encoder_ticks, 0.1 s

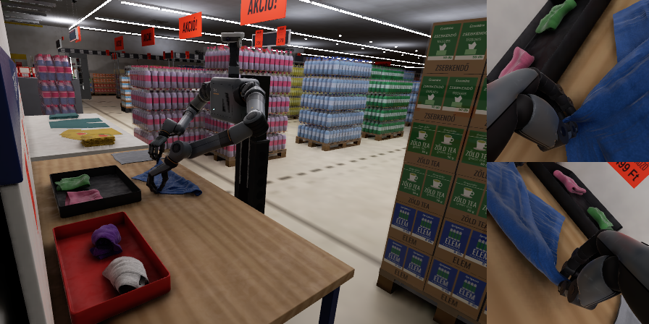R joints -12 64 -34 129 13 -37 39, 434 -209 49, 12 6 -99, 90 42 13, 0, tips 18 43 122, 24 57 124, 6 56 124, -13 52 121. L joints 41 60 -72 101 38 -33 39, 582 172 21, 1 0 -100, -86 51 -1, 4, tips 17 -39 121, 25 -60 123, 6 -60 123, -13 -57 121. Torso joints 703. Base. Camera 1033 1366 537, -59 -75 -29, -79 61 4
1915,2778,1658,3519,2194,1630,2490,0,18,43,122,24,57,124,6,56,124,-13,52,121,2511,2734,1230,3198,2481,1673,2494,4,17,-39,121,25,-60,123,6,-60,123,-13,-57,121,703,0,0,2048

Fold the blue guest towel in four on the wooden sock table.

1948,2790,1656,3529,2227,1595,2493,0,19,52,118,23,49,121,6,54,123,-13,53,121,2519,2754,1237,3226,2495,1654,2498,0,19,-47,119,24,-54,122,6,-58,123,-13,-56,121,703,0,0,2048
